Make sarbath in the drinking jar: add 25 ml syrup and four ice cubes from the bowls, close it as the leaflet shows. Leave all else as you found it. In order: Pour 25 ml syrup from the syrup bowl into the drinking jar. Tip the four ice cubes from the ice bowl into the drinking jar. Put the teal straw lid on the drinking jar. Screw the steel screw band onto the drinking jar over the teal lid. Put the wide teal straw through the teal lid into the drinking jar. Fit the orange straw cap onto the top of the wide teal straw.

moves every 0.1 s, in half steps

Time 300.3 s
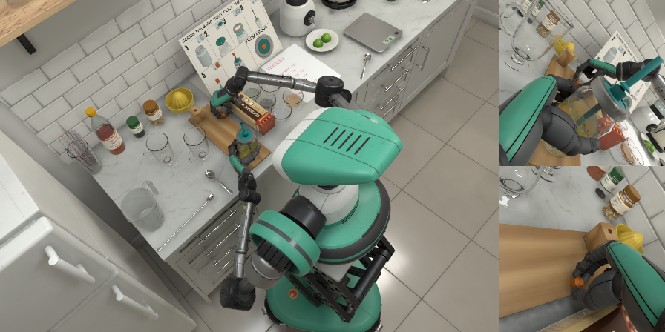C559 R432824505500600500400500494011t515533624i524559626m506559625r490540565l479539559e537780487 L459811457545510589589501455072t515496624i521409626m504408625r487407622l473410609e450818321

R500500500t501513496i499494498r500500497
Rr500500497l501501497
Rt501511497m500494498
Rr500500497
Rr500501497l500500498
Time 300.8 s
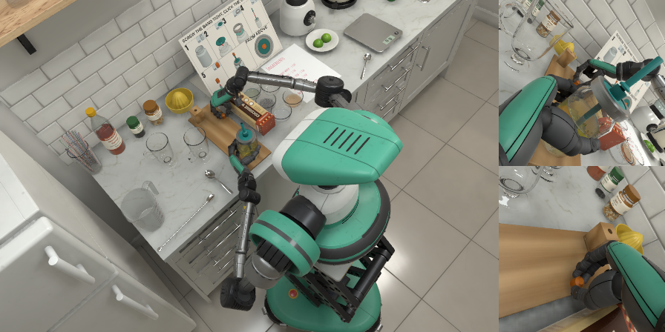C559 R432824505500600500400500494010t516534624i524559625m506558625r490540561l479540554e537780487 L459811457545510589589501455072t516496624i521409626m504408625r487407622l473410609e450818321

hold
hold
R501492499t500512496m500495498r500501498l500501498
R503478497
R505456491500506500500
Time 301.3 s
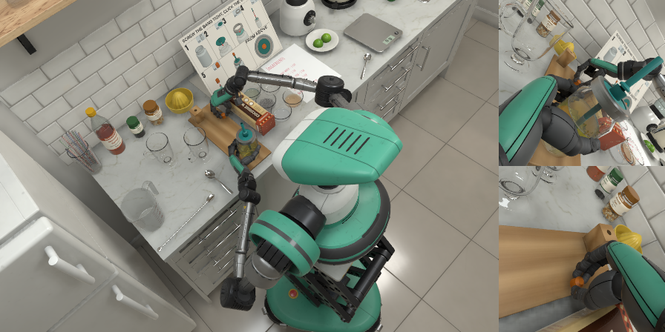C559 R432822504500600500400500494010t515534624i524559625m506559625r490541557l479540552e537779488 L459811457545510589589501455072t516496624i521409626m504408625r487407622l473410609e450818321

R510436480500512500500r500501499l500501499
R519416463500520500500t501512496m500494497
R528404453499528499500t501514496i498492498m500493497e532464518
R535398440499532499500t501515495i498491497m500492497r499501499
R540400431499534499500t501516495
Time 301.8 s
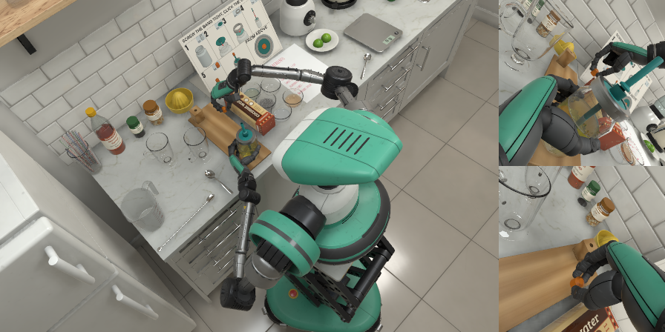C559 R438800494500600500401500515010t515534624i524559626m506558625r490542556l478541551e544772491 L459811457545510589589501455072t516496624i521409626m504408625r487407622l473410609e450818321

R544402424500536500500
R548408419500536500500t502517494m499492496
R550416413499536499500
R550426411499534499500
R547442414499532499500e473466497
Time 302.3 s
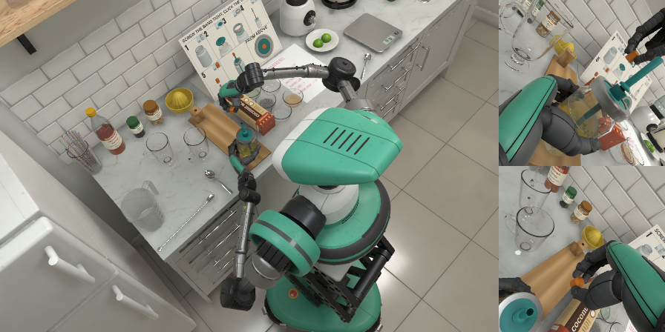C559 R450777473499600500411499546009t515534624i524559625m506558625r490543556l478541551e544764493 L459811457545510589589501455072t516496624i521409626m504408625r487407622l473410609e450818321

R544458424499528499500e476468497
R535476443498520496500
R523488462498512496500e486480498
R510496480e493484499
hold
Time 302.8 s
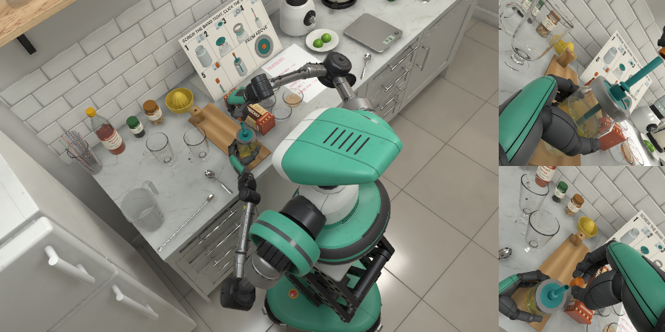C559 R458771460499600500420499560009t515534624i524559625m506558625r490543556l478541551e540758492 L459811457545510589589501455072t516496624i521409626m504408625r487407622l473410609e450818321

Rt501511497i499494498m500495498
hold
hold
R500500497501500499500 Lt497460493r500506500l499505501
R501502493503500497500
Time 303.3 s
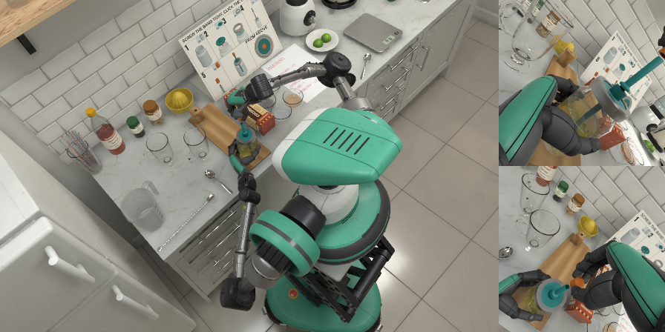C559 R458771459500600500420500559010t515533624i524559625m506558625r490543556l478541551e540757492 L459811457545510589589501455072t515496624i521409626m504408625r487407622l473410609e450818321

R501502490503500497500
R499500489503500497500e491486498
R499500489503500497500e494478498
R501502490503500497500e499480499
R501504493
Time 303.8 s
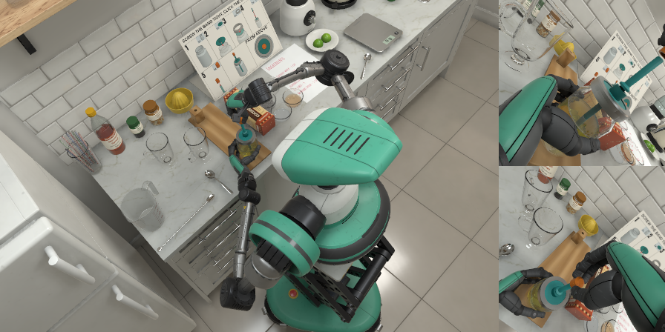C559 R458771457503600503420501559010t515533624i524559625m506558625r490543556l478541551e538754492 L459811457545510589589501455072t515496624i521409626m504408625r487407622l473410609e450818321

R501508496501500499500
R500510500
R500510500
R500510500
R501508501
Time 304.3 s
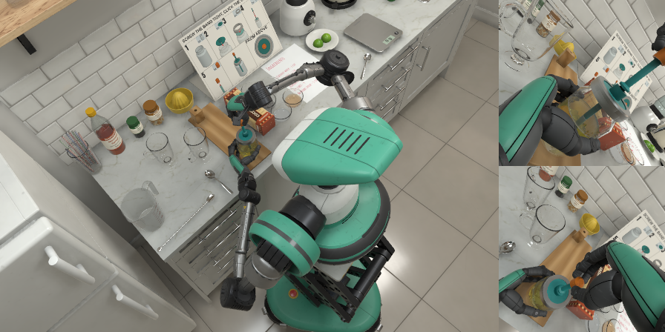C559 R458774456504600503420501559010t515533624i524559625m506558625r490543556l478541551e538755492 L459811457545510589589501455072t515496624i521409626m504408625r487407622l473410609e450818321

hold
hold
hold
R501502499501500501500
R505504497504500504500
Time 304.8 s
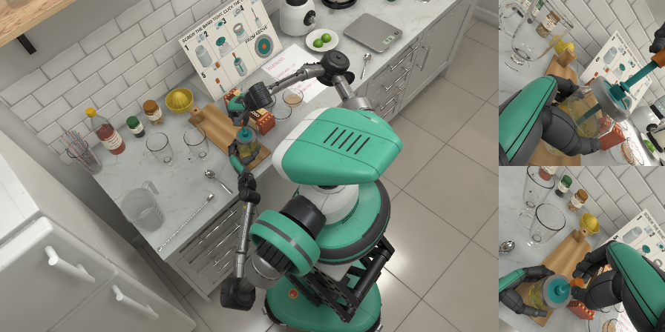C559 R459774456503600504420501560010t515533624i524559625m506558625r490543556l478541551e539755492 L459811457545510589589501455072t515496624i521409626m504408625r487407622l473410609e450818321

R508504497506500508500
R510504498502500510500
R510504504496498510500
R507504507492498509500
R505504510489500503500t500513496i498493497
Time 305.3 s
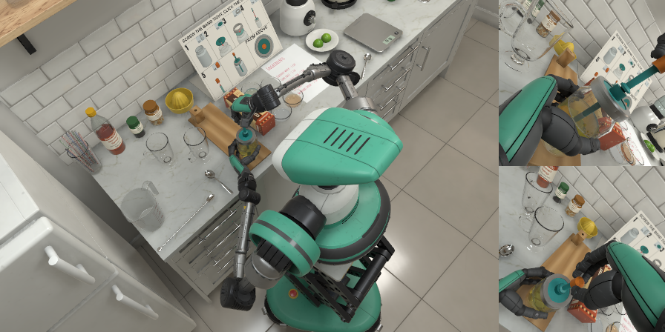C559 R460775457495600503419494559010t515534624i524559625m506558625r490543556l478541551e544757493 L459811457545510589589501455072t515496624i521409626m504408625r487407622l473410609e451818321

R501504511487500499500t500514495i498492497
R496504510488500495500t501516495m500494498
R492504509491500492500t501517494i499491497m500493497
R489502503497500489500
R489504501501500487500
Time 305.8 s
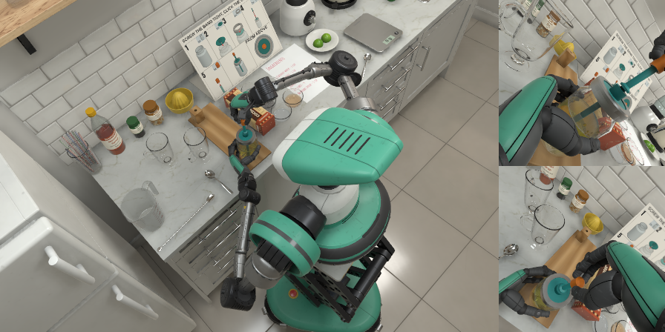C559 R460776458500600495420503559009t514534624i524558625m506558625r490543556l478541551e544758493 L459811457545510589589501455072t515496624i521409626m504408625r487407622l473410609e451818321

R490504496504500490500
R493504493508500491500
R495500490510500495500
R499502489511500499500t502515495i498493497m500494497 Ll501504501
R504502490512500505500t502513496m500495498
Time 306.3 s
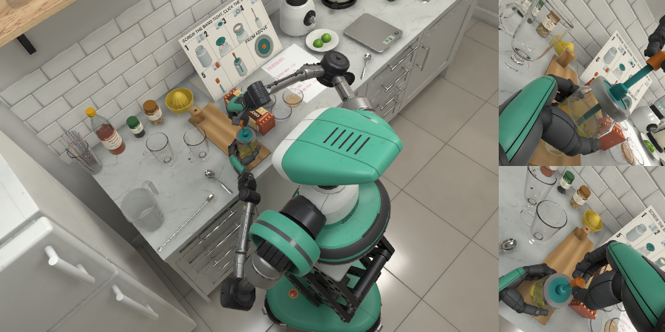C559 R458776457506600502420503560009t514534624i524558625m506558625r490543556l478541551e539756492 L459811457545510589589501455072t515496624i521409626m504408625r487407622l473410609e451818321

R507502493509498508500t502512496i498494498
R510504498505498510500t502514496i498493498
R510504501499500510500t502516494i498492497m500493497
R507504504493500507500
R499504507490500499500i498491496
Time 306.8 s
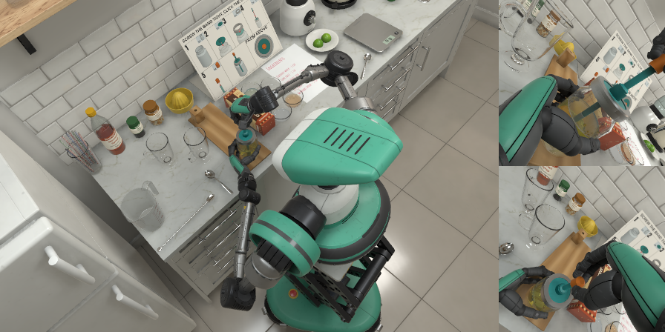C559 R460776456498600505420495559009t515534624i524559625m506558625r490543556l478541551e542757493 L459811457545510589589501455072t515496624i521409626m504408625r487407622l473410609e451818321

R495502509490500494500t502516495i498491497
hold
hold
hold
hold
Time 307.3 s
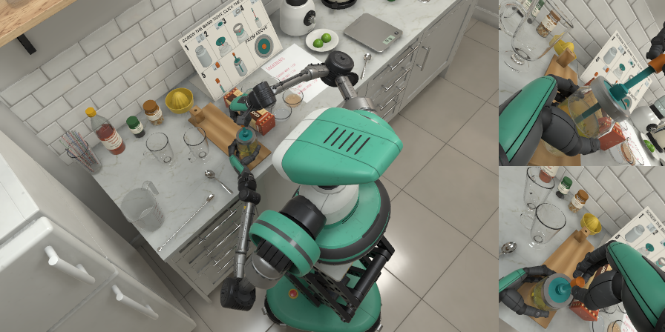C559 R459776457500600500419500559009t515534624i523559625m506558625r490543556l478541551e542757493 L459811457545510589589501455072t515496624i521409626m504408625r487407622l473410609e451818321

R500506500
R500508500
R500512500
R499514501
R499516501
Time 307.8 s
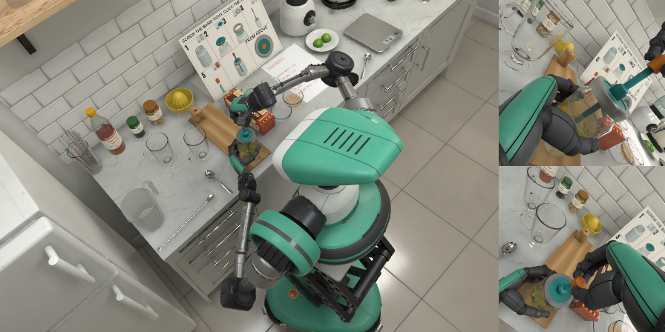C559 R459777457500600501419499559009t514534624i523558625m506558625r490543556l478541551e543758493 L459811457545510589589501455072t515496624i521409626m504408625r487407622l473410609e451818321

R501516501
R501510501
R500502500
R500500500
hold
